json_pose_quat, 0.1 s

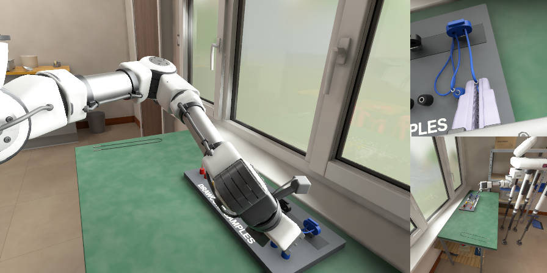R 688 -210 73, 63 -7 -78, -12 -99 -1, 4. Base. Camera 319 -412 452, 55 75 -37, 81 -58 3
{"arm": {"position": [0.688, -0.210, 0.073], "rotation": [0.016, 0.941, -0.057, 0.334], "gripper": 0.004}, "base": [0.000, 0.000, 0.000]}

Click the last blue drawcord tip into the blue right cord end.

{"arm": {"position": [0.688, -0.209, 0.068], "gripper": 0.000}}
